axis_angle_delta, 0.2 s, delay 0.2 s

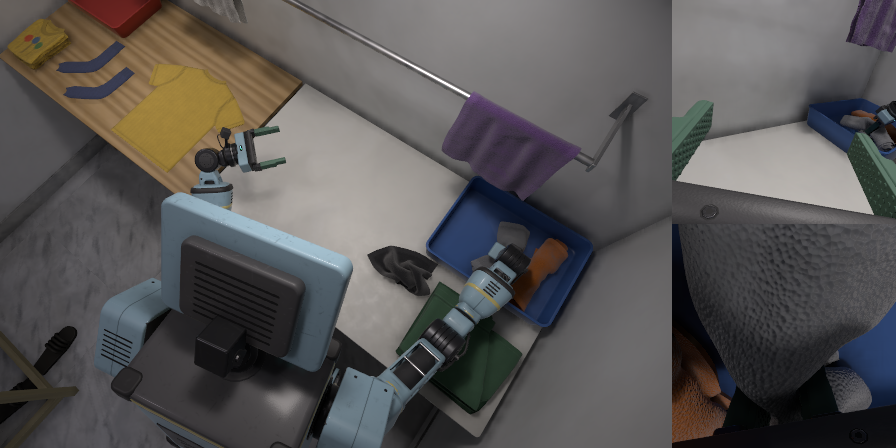R 657 -538 26, 39 -14 -91, 25 97 -4, 18. L 635 230 294, 58 -81 -1, -81 -58 1, 101. Base. Camera 151 -207 1267, 30 17 -94, 39 -92 -5

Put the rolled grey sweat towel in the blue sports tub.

right position: 0.6 1.9 -0.1; rotation: 0.97 -0.22 0.11 2.6; gripper: 1.5
left position: 0.0 0.0 0.0
base: 0.0 0.0 0.0
